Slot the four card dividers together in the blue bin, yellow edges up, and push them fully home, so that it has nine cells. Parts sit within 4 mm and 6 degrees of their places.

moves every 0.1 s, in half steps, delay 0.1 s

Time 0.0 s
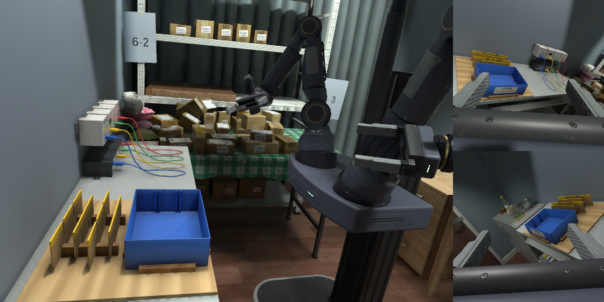C518 R518547514461507408416539538110e580476577 L567538396408507538534469589110e626474424

hold
R501500502 L501498502 B502503500
B509509500
B518518500
R497500495 B526527500
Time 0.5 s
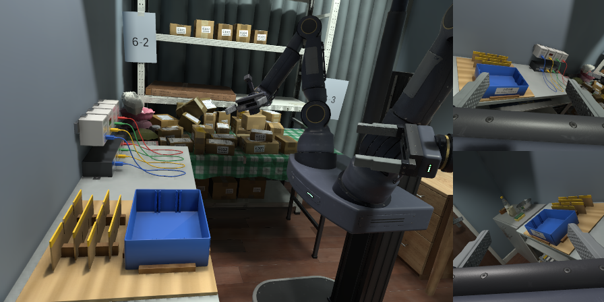C518 R516547512461507408416539538110e579476575 L566538394408507537534469589110e626474423

B532534500
B537540501
B542544501
B544546500
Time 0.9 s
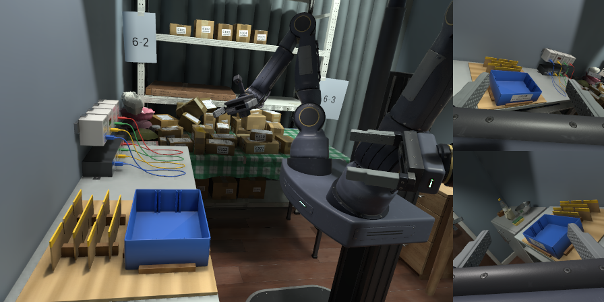C518 R503547490461507408416539538110e565476553 L553538372408507537533469589110e612474400

B544546500
B542544500
B538539500
B533534500
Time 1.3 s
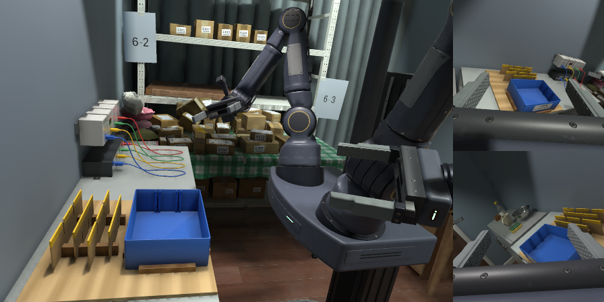C518 R490547469461507408416539538110e554476535 L540538351408507538534469589110e601474382

B526528501
B519520501
B510511500
L503498505
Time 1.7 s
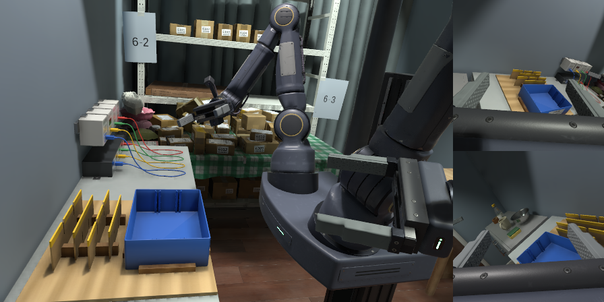C518 R482547455461507408416539538110e545476519 L532538338408507537533469589110e592474367

hold
hold
hold
hold
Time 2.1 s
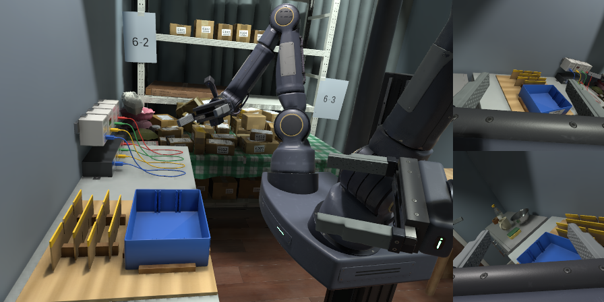C518 R483547456461507408416539538110e545476519 L532538339408507537533469589110e592474367

hold
hold
R486504485507496500460
R465512468514490500460
R446520451522486500460
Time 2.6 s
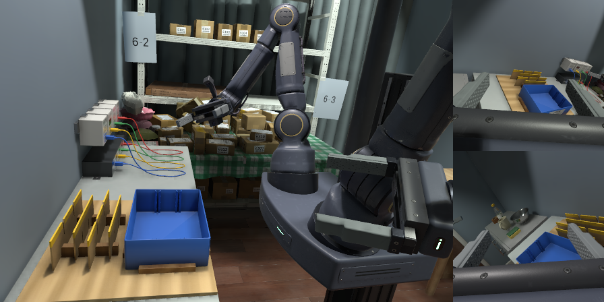C518 R480548454463511408415538538110e542476519 L533538338408507537533469589110e592474366

R437526441527482501500
R432530437530480502460
R434532440532482501460
R437534444532482501460
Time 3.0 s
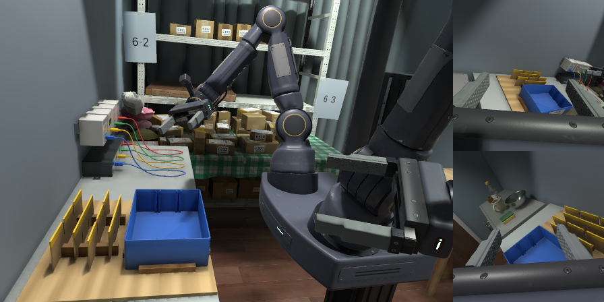C518 R469553443475526407411531533071e531479519 L532538338408507537533469589110e592474367

R442536447529482500461
R443540449532480501500
R445542453530480502500
R449544455525480505500
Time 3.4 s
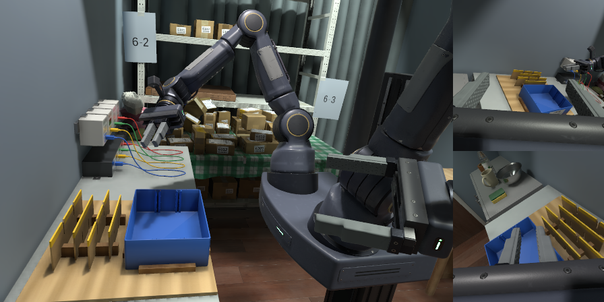C518 R454562429490550414406523524018e511486508 L532538338408507537533469589110e592474367

R449546455520476508500
R453546457510474512500
R455550458505470516500
R459552460504470517500
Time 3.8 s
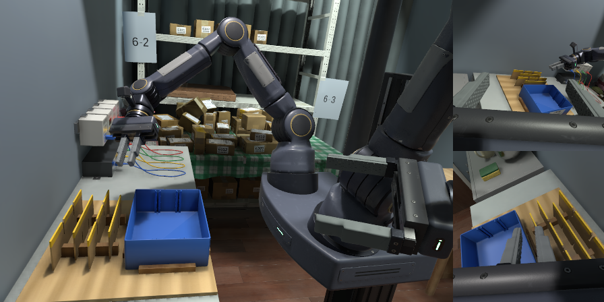C518 R442573419502560420401513508018e496496497 L532538338408507537533469589110e592474367

R461554463504470517500
R469550470503472515500
R476542478502478513500
R488522489500488507500
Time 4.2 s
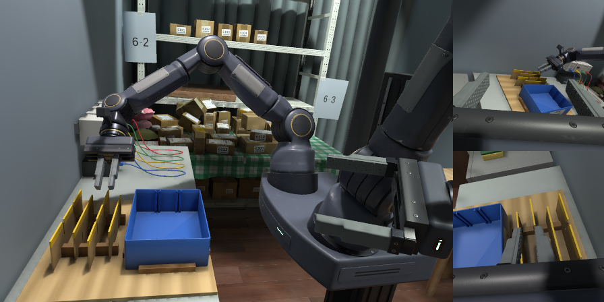C518 R435584411511562423401503488018e487507490 L532538338408507537533469589110e592474367

hold
hold
hold
hold
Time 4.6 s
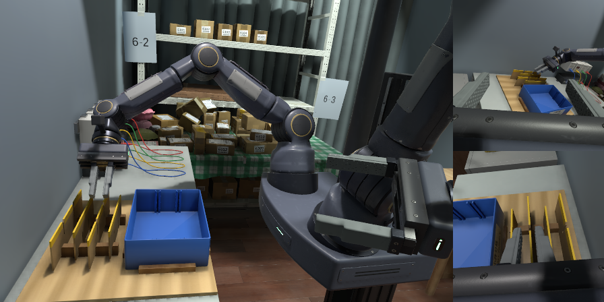C518 R433587410514563423402500482018e485511488 L532538338408507537533469589110e592474367

hold
R501496502
hold
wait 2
R502514503
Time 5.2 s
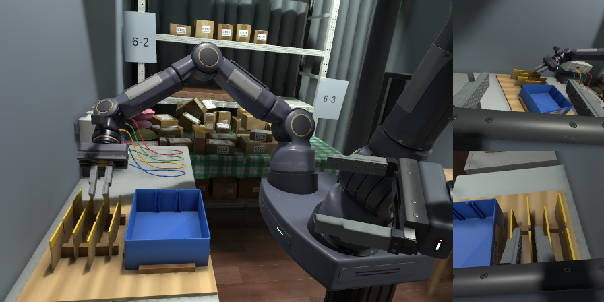C518 R433586410514563423402500483018e485510488 L532538338408507537533469589110e592474367

R501530502
R501548502
R501556502
R501550502
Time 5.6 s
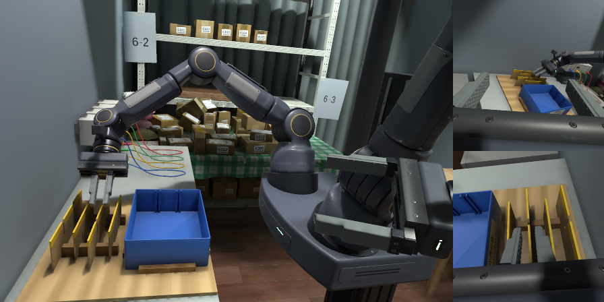C518 R433596410514563423402500483018e482516487 L532538338408507537533469589110e592474367

R503538501
R503520501
R501506502
hold
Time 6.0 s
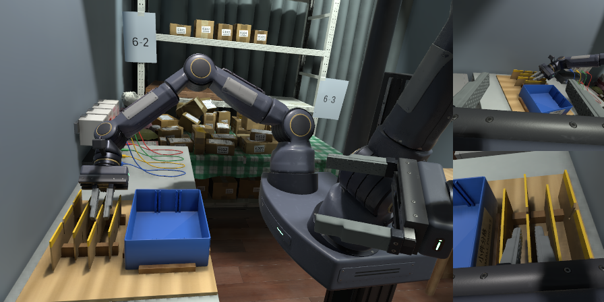C518 R433601410514563423402500483018e480519487 L532538338408507537533469589110e592474367

hold
R502498503500500500482
hold
hold
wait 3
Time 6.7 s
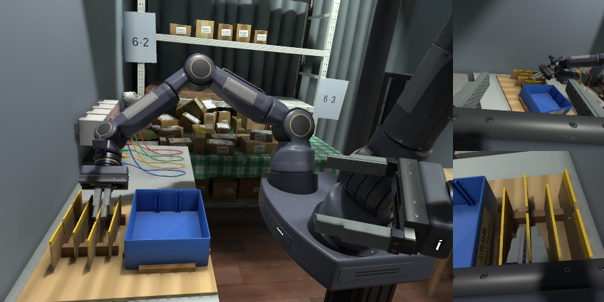C518 R433601410514563423402500483002e480519487 L532538338408507537533469589110e592474367

R503494501
R501476502
R501454502
R501430502
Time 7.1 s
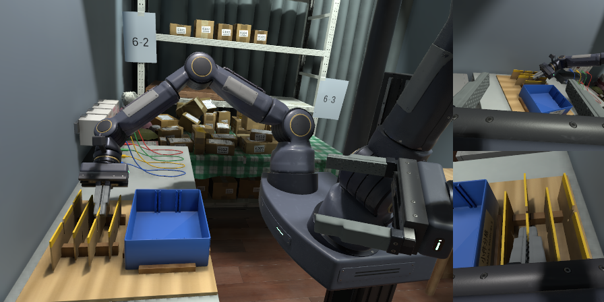C518 R433598410514563423402500483002e481518487 L532538338408507537533469589110e592474367

R507418500
R527418504
R550432510503500501500
R575458513
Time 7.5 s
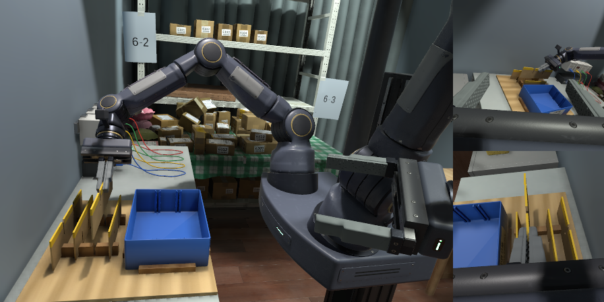C518 R437582411513563424401500483002e487507489 L532538338408507537533469589110e592474367

R593484513503500501500
R599496516504500499500
R595500517504500499500
R575510513503500501500
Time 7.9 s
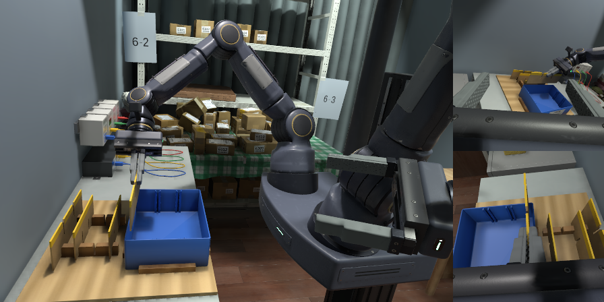C518 R458578414512566426401500484002e500492496 L532538338408507537533469589110e592474367

R554518510503500501500
R526512507
hold
hold
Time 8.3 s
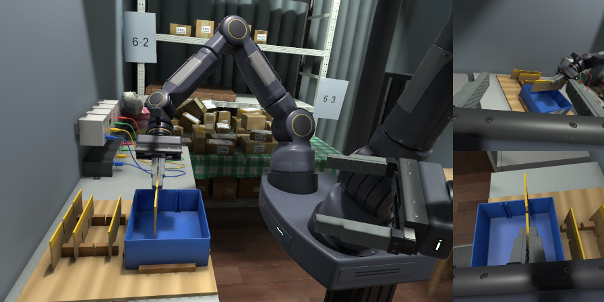C518 R465581415512567426401500484002e503490498 L532538338408507537533469589110e592474366

R501508502500498500500
R502514499
R501514497
R503512498497500499500
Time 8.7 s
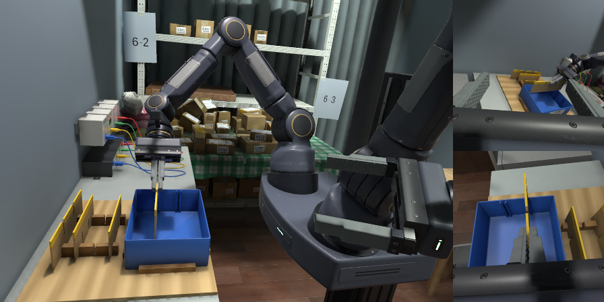C518 R465583415513567427402500483002e501492497 L532538338408507537533469589110e592474367

R503512501496500501500
R501512504494500499500
R501514504494500499500
R501518504494500499500
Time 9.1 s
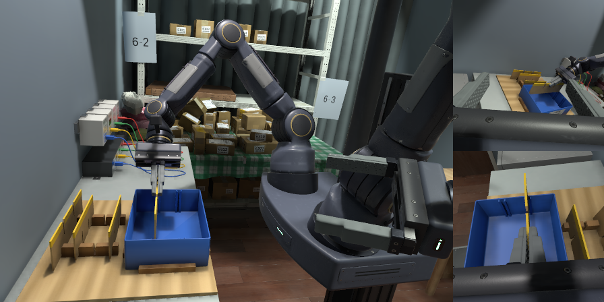C518 R465586415513564424401500483002e498494499 L532538338408507537533469589110e592474367

R502528503
R502538503
R501544502
R501542502
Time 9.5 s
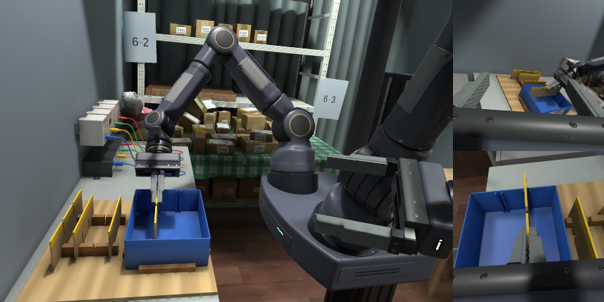C518 R465593415514563423402500483002e495498500 L532538338408507537533469589110e592474367

R501536502
R501528502
R501518502
R501510502
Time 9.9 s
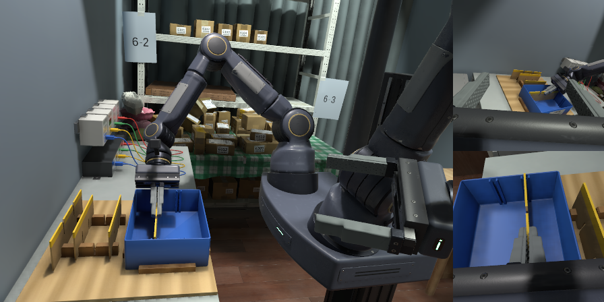C518 R465601416514563423402500483002e490504500 L532538338408507537533469589110e592474367

R503504501
R503502501
hold
hold
R501498502
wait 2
